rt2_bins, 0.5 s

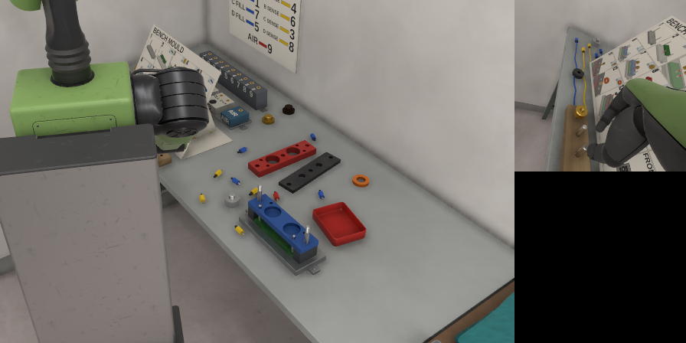R 723 -127 95, 7 5 -100, 100 -1 7, 9, tips 15 29 124, 15 64 125, 6 43 74, -10 41 66. Base. Camera -851 -96 1085, 78 -19 -60, -22 -98 2

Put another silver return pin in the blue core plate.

0 128 128 115 128 128 128 230 128 128 128 128 128 128 128 128 128 128 128 128 128 128 128
